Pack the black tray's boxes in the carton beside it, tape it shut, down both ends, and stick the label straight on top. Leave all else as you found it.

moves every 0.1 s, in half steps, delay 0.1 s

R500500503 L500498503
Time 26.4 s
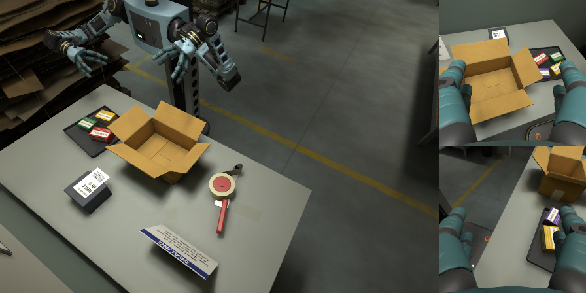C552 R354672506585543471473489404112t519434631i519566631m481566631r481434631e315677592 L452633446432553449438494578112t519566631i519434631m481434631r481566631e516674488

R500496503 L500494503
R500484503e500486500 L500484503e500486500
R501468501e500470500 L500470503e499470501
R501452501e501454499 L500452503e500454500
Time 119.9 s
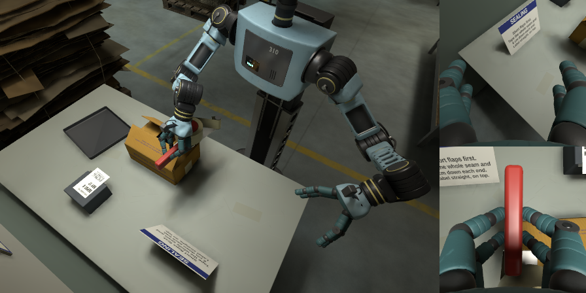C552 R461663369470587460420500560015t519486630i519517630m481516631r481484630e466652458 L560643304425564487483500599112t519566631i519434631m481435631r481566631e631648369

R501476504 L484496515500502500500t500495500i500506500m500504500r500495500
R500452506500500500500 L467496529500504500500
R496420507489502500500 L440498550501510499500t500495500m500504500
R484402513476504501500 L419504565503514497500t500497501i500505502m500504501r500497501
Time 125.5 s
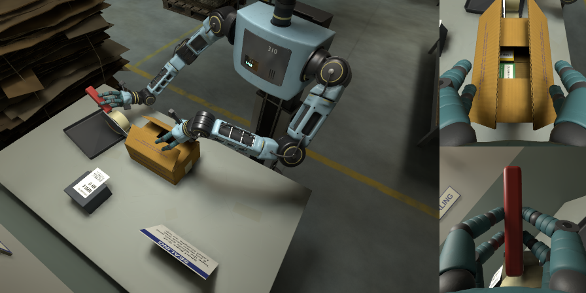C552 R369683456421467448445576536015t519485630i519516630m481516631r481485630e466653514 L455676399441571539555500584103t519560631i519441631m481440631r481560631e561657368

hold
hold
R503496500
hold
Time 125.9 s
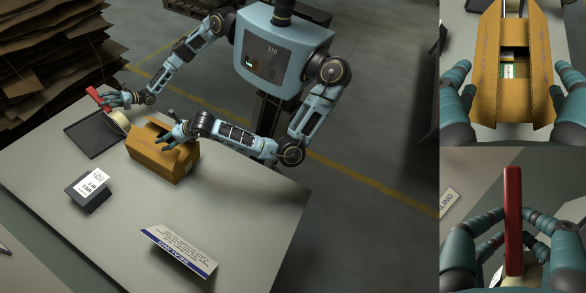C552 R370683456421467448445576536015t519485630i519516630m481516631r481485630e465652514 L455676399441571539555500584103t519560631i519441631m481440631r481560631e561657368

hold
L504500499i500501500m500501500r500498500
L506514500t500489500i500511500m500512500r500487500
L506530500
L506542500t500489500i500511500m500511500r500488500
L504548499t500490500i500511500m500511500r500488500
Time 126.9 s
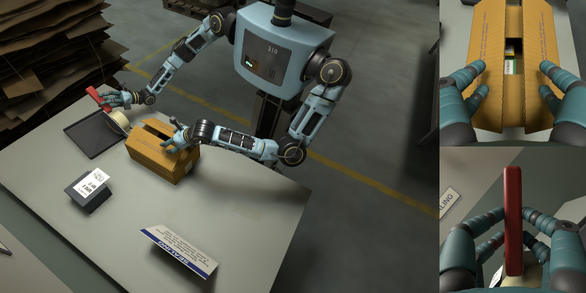C552 R370683456421467448445576536015t519485630i519516630m481516631r481485630e465652514 L455686399441571539555500584061t519538632i519461631m481457631r481546631e564660370

L503542500t500495499i500509499m500514499r500482499
L503536500t500493499i500510499m500515499r500482499
L504526499t500491499i500510498m500517498r500483498
Lt500502500i500494500m500500501r500501500
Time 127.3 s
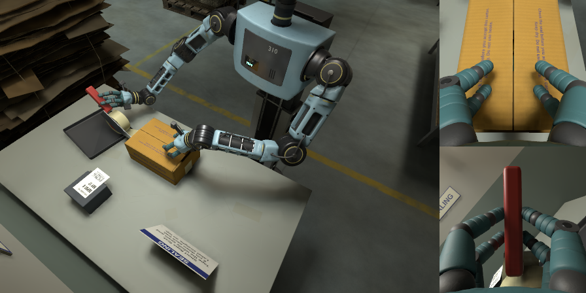C552 R370683456421467448445576536015t519485630i519516630m481516631r481485630e465652514 L455691399441570539555500584046t519533631i519471631m481465631r481533630e564661371

Lm500498501r500505501
Li500491501m500497501r500506501
Lm500496501r500507502
Lr500508501
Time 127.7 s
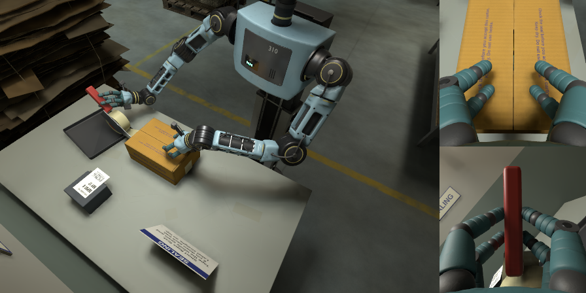C552 R370683456421467448445576536015t519485630i519516630m481516631r481485630e465652514 L455691399440570539555501584054t519535631i519465631m481467630r481532630e564661371

R507496496 Lm500495501
R519496488 Lm500494501r500509501
R526496483497500497500 Lr500510501
R527496482496500493500 Lm500493501r500511501
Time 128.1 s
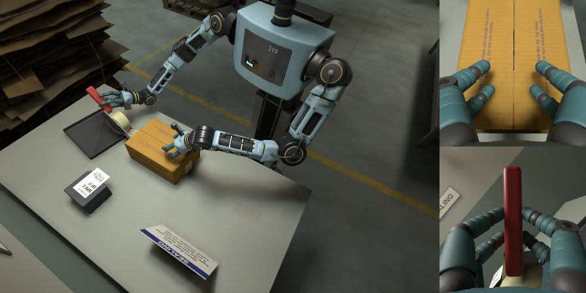C552 R371683455421467448445576536015t518485630i519516630m481516631r481485630e465652515 L455691399440570539555500584055t519536631i519464631m481467631r481532630e564661371

R523496486492500489500 Lm500492501
R516496490488500481500 Lr500512501
R510496493488498481500m500456467r500535478 Lm500491501r500513501
R509498494 Lm500490501r500514501
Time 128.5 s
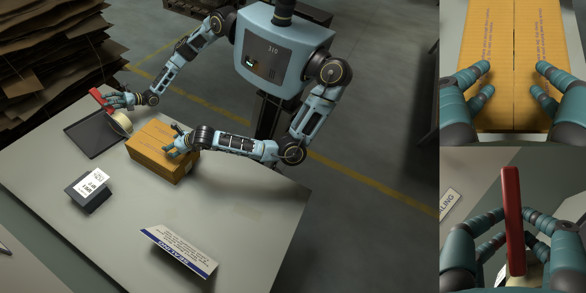C552 R374683454419470450450580533015t518485630i519516630m481519631r481488629e467652517 L455691399440570539555500584055t519536631i519464631m481467631r481532630e564661371

Rr500532480 Lr500515501
Lm500489501r500516501
hold
Lm500488501r500516501
R506500497494500494500
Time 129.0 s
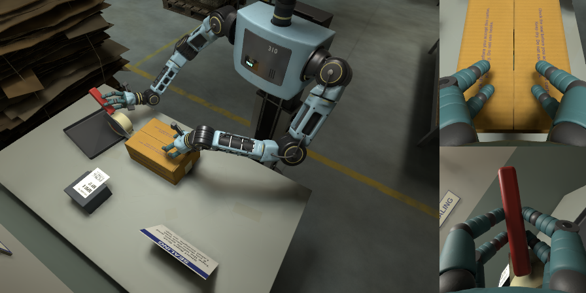C552 R374683454418471450452582532015t518485630i519517630m481520632r481489629e467652518 L455691399441570539555500584055t519536631i519464631m481466631r481535631e564661371

R500504500490500487500 Lm500488501r500515501
R493510504485500479500i500459470m500453465r500531481
R483516511479498467500 Lr500514500
R474520517474498459500
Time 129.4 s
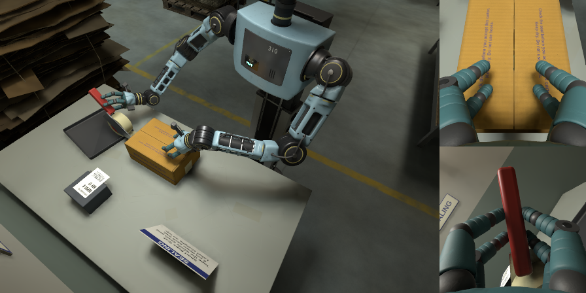C552 R373684455416474452458586528015t518486630i519517631m481520632r481489629e467652518 L455691399440570539555500584055t519536631i519464631m481464632r481537632e564661371

R471512519469498454500r500529482e489480514 Lm500490500
R474496517472500457500e488472522 L504516501
R486466508486500477500 Lr500511499
R501440499501500501500
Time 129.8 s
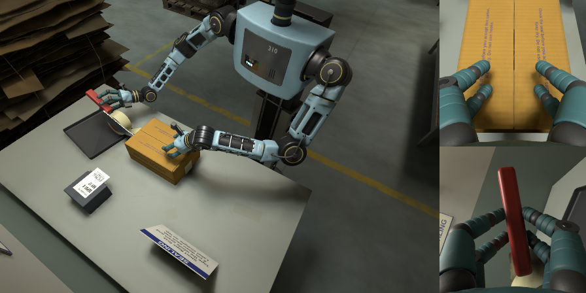C552 R368685458412485454475595517015t518486630i519517631m481520632r481489629e466648520 L455691399441570539555500584055t519536631i519464631m481463631r481539632e564660371

R516420490515498524500 Lr500509500
R527410482524498536500
R543404472528500546500 Lm500492500r500505500
R557398461532500553500t501524489i500458469m500454464r500532481
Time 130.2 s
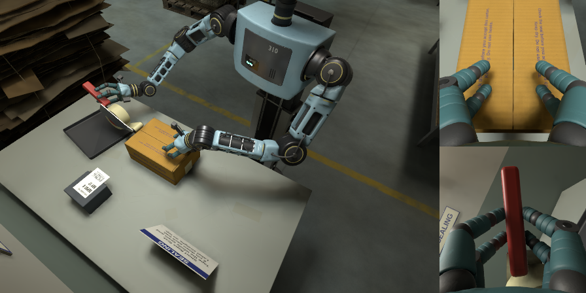C552 R371671455416476451459587528015t518486630i519517631m481518631r481487630e466644525 L455691399440570539555500584055t519536631i519464631m481462631r481541631e564660371

R570396454536500557500 Lm500493500r500504500
R574394450536498560500e493462527 Lr500503500
R577394450537498561500r500534479e488456525 Lm500494500r500502500
R578400449537498561500e487454521 Lr500501500
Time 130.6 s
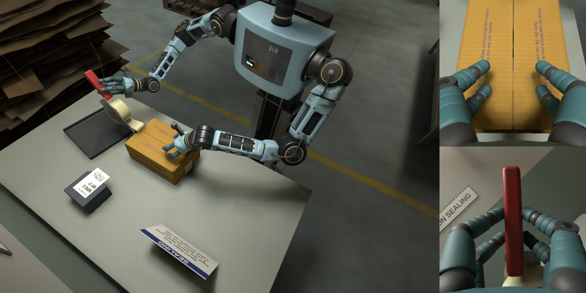C552 R383654448427461444434561544015t519485630i519516630m481517630r481486631e465638530 L455691399440570539555500584055t519536631i519464631m481462631r481541631e564661371

R584416443537500561500t500525487i500460470r500535477e490462515 Lm500495500r500500501
R594434436537500561500e493474510 Lr500499501
R604450432539500563500 Lm500496501r500498501
R607460432537498561500 Lr500498501
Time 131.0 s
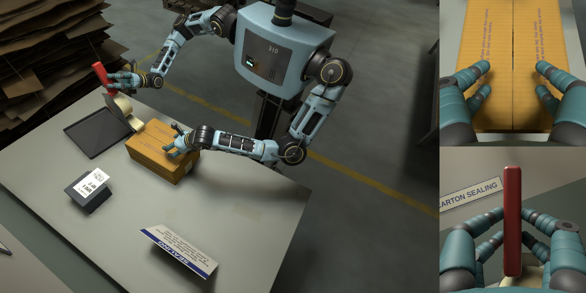C552 R398642438442452434419524554015t518484631i519515630m481515630r481484631e464633532 L455691399441570539555500584055t519536631i519464631m481462631r481540631e564661371

R601468435536498557500t500526487i500461472m500458466r500538476 Lm500497501r500497501
R590476440532498550500 Lr500496500
R570492454525498540500t500527487i500462473m500459468 Lm500498500r500495500
R548506467518498527500
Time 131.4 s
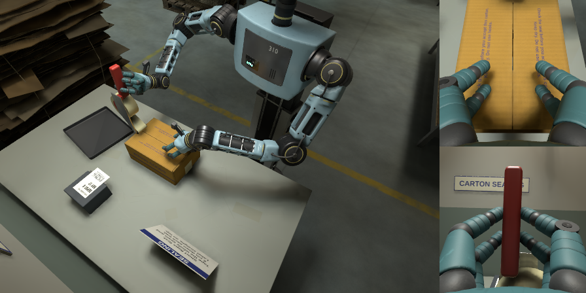C552 R414638428456450425417490555015t518484631i519515629m481514629r481483631e464632533 L456691399440570539555500584055t519536631i519464631m481461631r481540631e564661371

R533514476510498516500 Lm500499500r500494500
R526514481t500528486m500460469r500540474 Lr500493500
R517510486 Lm500500501
Lm500501501r500492500
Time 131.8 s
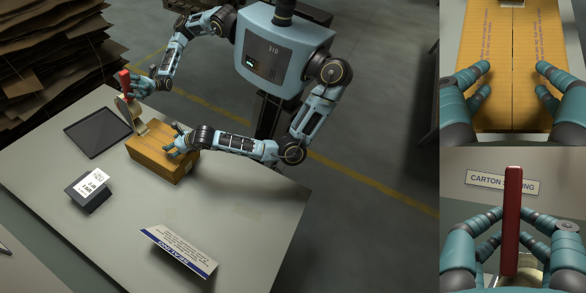C552 R418639425460450423418482554015t519483631i519514629m481514629r481483631e465635532 L456691399441570539555500584055t519536631i519464631m481461631r481539631e564661371

Lr500492500
Lm500502500r500491500
Lm500503500
Lm500504500r500490500
R506508494
R517508489503500500500t500528485i500463474 Lm500505501r500489500
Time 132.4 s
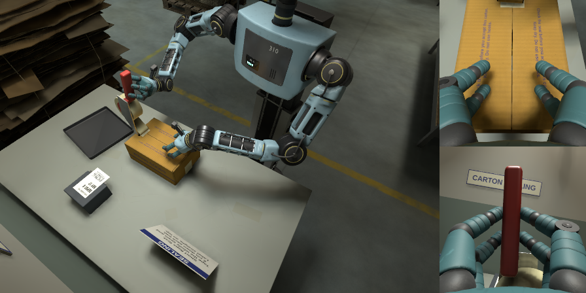C552 R419639424461450423418482554015t519483631i519514629m481514629r481483631e465635532 L456691399440570539555500584055t519536631i519464631m481461631r481539631e564661371

R531508478503500503500 Lm500506501
R547510468506500506500 Lm500507501r500488500
R560512458507500507500 L504506496
R571514453508500509500 L509488492m500508500r500489499
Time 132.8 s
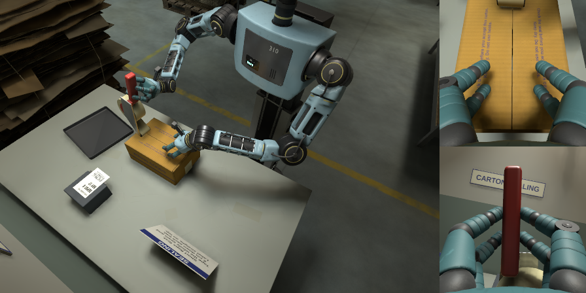C552 R425639420462450422419478554015t519483631i519515629m481515629r481484631e466639531 L456691399440570539555500584055t519536631i519464631m481461632r481536631e564661371

R578514449508500509500 L519460485r500490499
R584514446508500511500 L529424478m500506499r500498499
R591512445507498510500t500527486r500536476 L541398465m500499499r500506500
R597512442507498507500 L554390447m500496499r500508500
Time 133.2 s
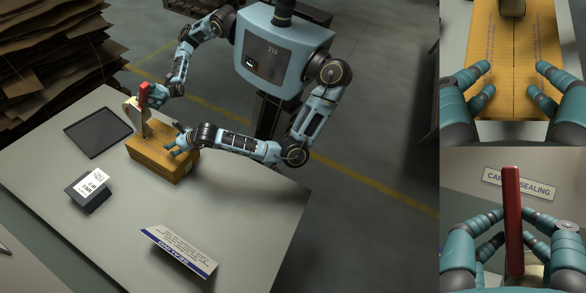C552 R438641411465452420421469553015t518484630i519516630m481517630r481486630e471647528 L459682396441571538555500584055t519536631i519464631m481468631r481529630e567660367

R598512440506498506500 L563392433m500496500
R598512438506498506500 L567396420
R598512438506498506500e543558455 L572400413
R598512438504498504500e546556452 L572402410
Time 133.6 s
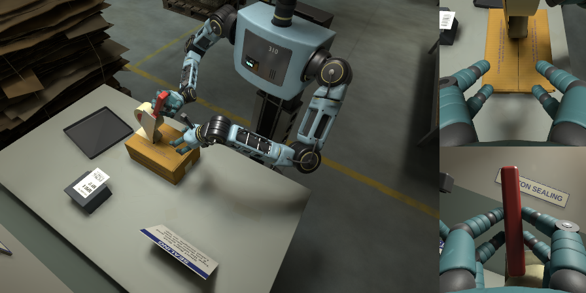C552 R453642401468453418423462552015t518484630i519516630m481517630r481486630e477657522 L470665384440571538554500584056t519536631i519464631m481464631r481535631e573655359

R600512439504498504500e552554450 L573406409500500500500
R601512438504498504500r499535477e556552448 L576410406501498501500
R601512438506498503500e559548446 L580420402501492504500
R601512438506498503500 L582428398503488506500
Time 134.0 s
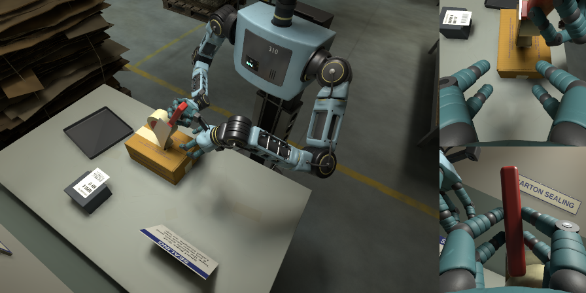C552 R469643391470454417425457551015t518484630i519516630m481517631r481486630e486665513 L482650368439570538553500585056t519536631i519464631m481464631r481535630e581650351

R600514439506498503500 L586440394504482510500
R600516439507498507500 L589452391506478511500
R594516442510498513500 L592460391507474513500
R590516446515498521500 L593464389505474514500
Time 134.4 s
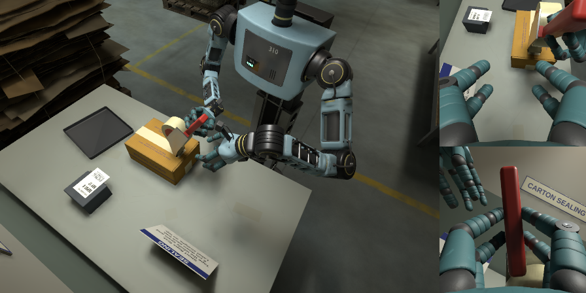C552 R483645382472455415427452549015t518484630i519516630m481517631r481486630e494670506 L494642352432566533544501590056t519536631i519464631m481464631r481535630e592648348

R581516452522498531500 L589466391505472514500
R574516456529498541500 L586470396504474513500
R574528456533500548500i499461473m499456466r499536477 L575474410504476510500
R581550452536500554500t500528485i499463475m499462471r499541474 L560478430503480509500
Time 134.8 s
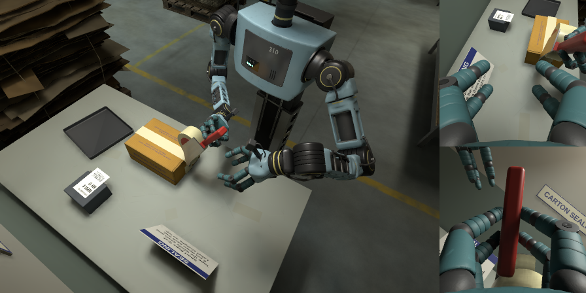C552 R498648372481464409440430540015t519483631i519514629m481512628r481481632e505673499 L510636332422558523529500596056t519536631i519464631m481464631r481535630e609646350

R573558457531498548500i499465477m499463473r499543473 L542484454501486507500
R547544474521498533500 L523490475
hold
hold
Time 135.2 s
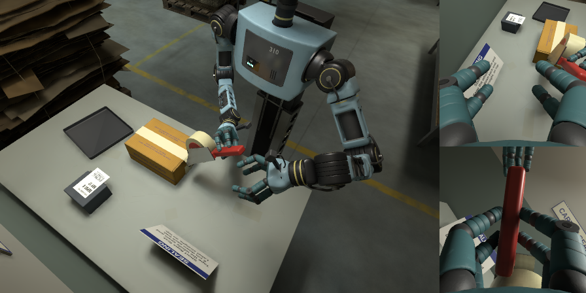C552 R507656366488473404456415529015t519483631i519514629m481512628r481481632e511673495 L515634326419556519523500597056t519536631i519464631m481464631r481535630e613645351

R501500501
hold
hold
Rt500529484m499464474r499543472
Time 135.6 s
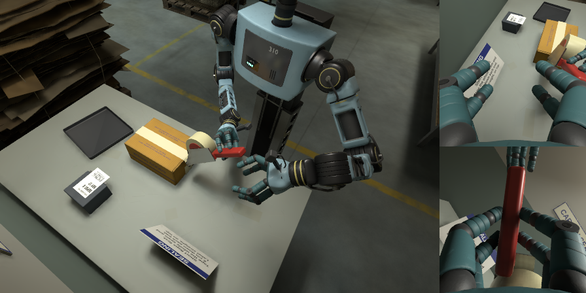C552 R508657366489474404457415529015t519483631i519514629m481512628r481481632e511673495 L515634326419556519523500597056t519536631i519464631m481464631r481535630e613645351

R499498504 L499500504
R497500506 L496500507
hold
R499500504503500503500
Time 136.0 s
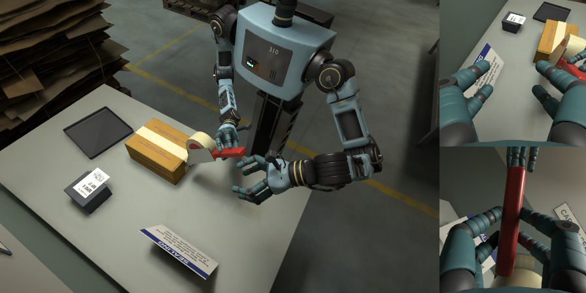C552 R507657366489474404457415529015t519483631i519514629m481512628r481481632e511673496 L514634326419556519523500597056t519536631i519464631m481464631r481535630e612645351

hold
hold
hold
R528532483512500521500t499530484i500465478m500465475r500543471 L490504521499504496500
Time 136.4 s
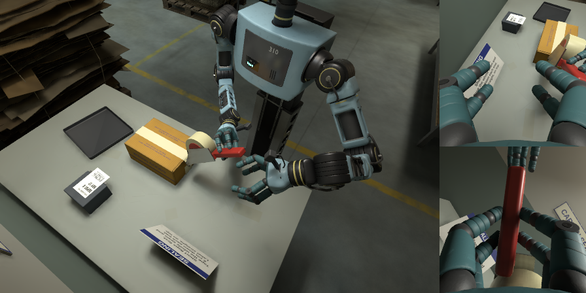C552 R507657366489474404457414528015t519483631i519514629m481512628r481481632e511673496 L514634326419556519523500597056t519536631i519464631m481464631r481535630e612645351

R554566467524500538500 L477510542496510490500
R566596461529500547500r500544470 L459520573493520482500
R556606468531500546500 L444526597489526474500
R538596479526500539500 L431532618488532470500
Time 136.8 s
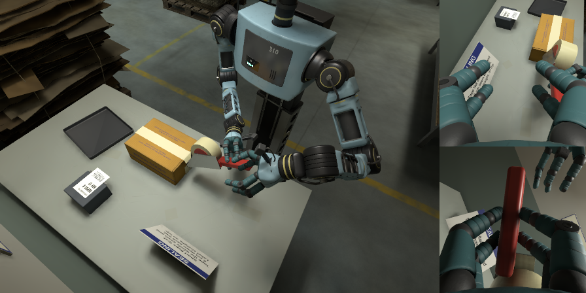C552 R516670360493485401476404516015t519483631i519514629m481512628r481481632e516673491 L509638335426563524532501595056t519536631i519464631m481464631r481535630e608644349

R524576488521500530500 L422536629486534469500
R514546495514500520500t500530483m500465476r500543470 L418538633486532472500
L414538632489528474500
L408538629492522480500
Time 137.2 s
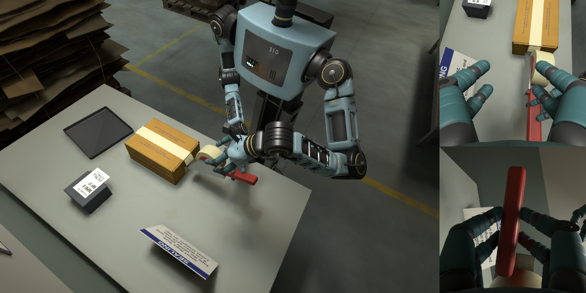C552 R519680358494493400489401508015t519483631i519514629m481512628r481481632e518673489 L496644356443576531548501588056t519536631i519464631m481464631r481535630e591644345

L404538625493518484500
L398538622
L394540617
Ri500466479m500465477 L391540615
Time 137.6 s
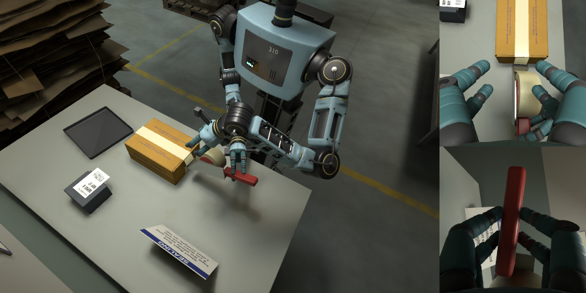C552 R519681358494493400489401507015t519483631i519514629m481512628r481481632e519673489 L480651376451581533555499584056t519536631i519464631m481464631r481535630e572645349

L390544613
L394554609
L398568602
L410590588
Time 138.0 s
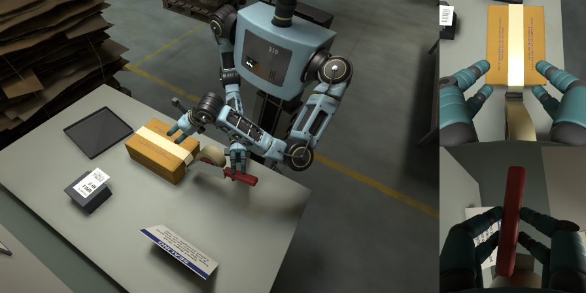C552 R519681358494493400489401508015t519483631i519514629m481512629r481481632e519673489 L462660393452581533555499583056t519536631i519464631m481464631r481535630e556646359

L421610571
L439626552
Ri500466480m500466478r500544469 L454630536
L474612522
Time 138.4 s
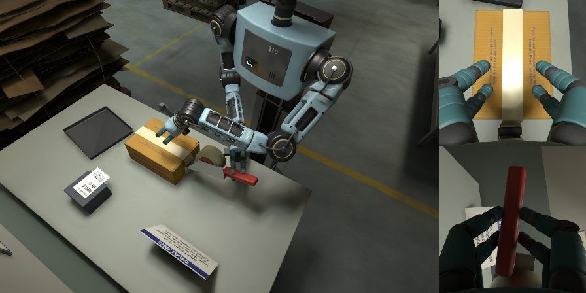C552 R519681358494493400489401508015t519483631i519514629m481512629r481481632e519673489 L450679403452581533555499583056t519536631i519464631m481464631r481535630e550650369

L490590513
L499566504
R501498501501500504500 L501548501
L501530501
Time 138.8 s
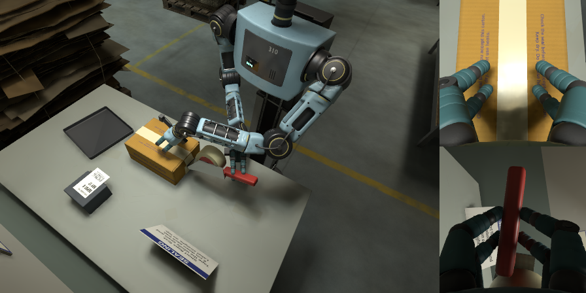C552 R519681358494493400489401507015t519483631i519514629m481512629r481481632e519673489 L448692404451581533555500584056t519536631i519464631m481464631r481535630e551653373

Rt499531482r500544468
R500500500503500503500 Lr500501501
hold
hold
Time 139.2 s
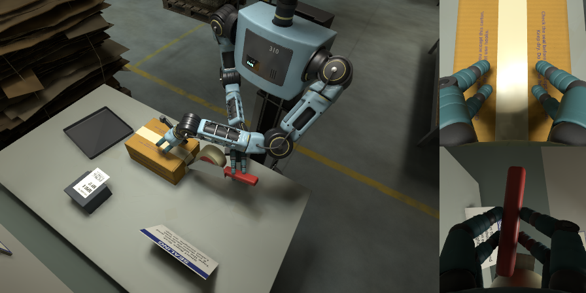C552 R519681358494494400489401507015t519483631i519514629m481512629r481481632e519673489 L449692404450581532555500584056t519536631i519464631m481464631r481535630e551653373

R499498501 Lr500502501
R494498506 Lm500500501
R486500511501500504500
R480502514506500509500i500466480m500466479 Lr500503501
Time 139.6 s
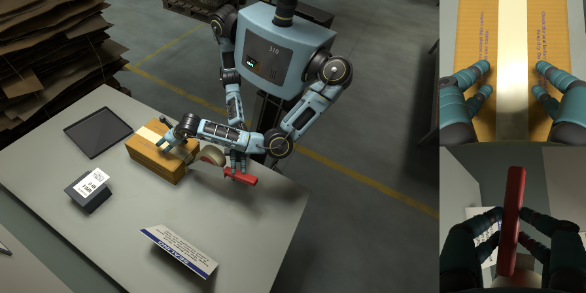C552 R519681359494494400490401507015t519483631i519514629m481512629r481481632e518673489 L448692404450581532555500584056t519536631i519464631m481464631r481535630e550653373

R480504514510500516500 Lr500503502
R487504510511500517500
R494504506508500514500 Lm500500501
R494500503506500509500
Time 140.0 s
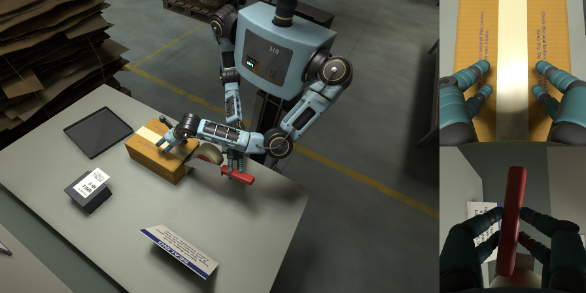C552 R517682360494498400496400503015t519483631i519515629m481512629r481481632e519673491 L449692404451581533555500583056t519536631i519464631m481464631r481535631e550653373

R494498503 Lm500500501r500504501
hold
Rm500467480r500545467 Lr500505501
R496500504
R493504504500500503500
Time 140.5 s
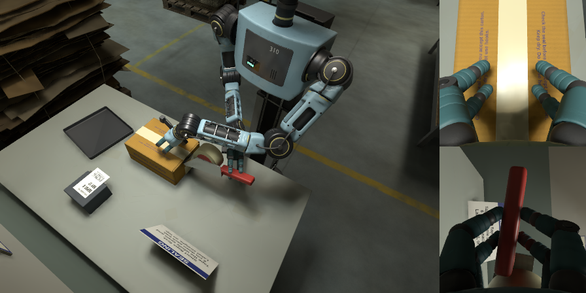C552 R517682360495498400497400502015t519484631i519515629m481512629r481480632e519673491 L449692404450580533555500583056t519536631i519464631m481464631r481535631e550653373

R493514504
R491528506501500501500 Lr500505501
R493544504
R493554504
